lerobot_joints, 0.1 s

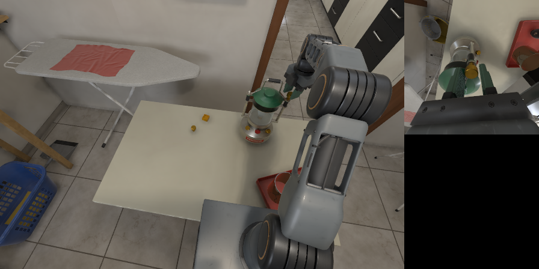R joints 9 42 70 0 68 48, 615 -91 293, 0 0 -100, -84 -54 0, 32. Torso joints 576. Base. Camera 11 177 812, 56 8 -83, 15 -99 0
{"j1.pos": 9.4, "j2.pos": 41.7, "j3.pos": 69.7, "j4.pos": 0.1, "j5.pos": 68.4, "j6.pos": 48.2, "grip.pos": 34, "t1.pos": 576.4, "forward.pos": 0.0, "left.pos": 0.0, "turn_left.pos": 0.0}

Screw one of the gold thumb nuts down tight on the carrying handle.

{"j1.pos": 9.4, "j2.pos": 41.7, "j3.pos": 69.7, "j4.pos": 0.1, "j5.pos": 68.5, "j6.pos": 18.6, "grip.pos": 34, "t1.pos": 576.4, "forward.pos": 0.0, "left.pos": 0.0, "turn_left.pos": 0.0}
